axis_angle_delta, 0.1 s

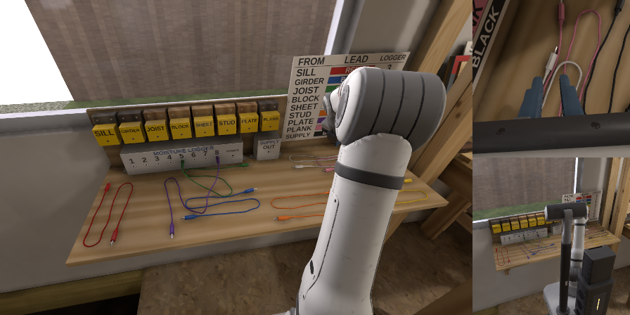R 586 -343 74, 22 -45 -87, -90 -44 0, 20. Base. Head -9 38. Camera 9 137 514, 78 -12 -61, -15 -99 0

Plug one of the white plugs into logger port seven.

position: 0.0 -0.3 -0.9; rotation: 0.03 0.00 -1.00 8.5
base: 0.0 0.0 0.0
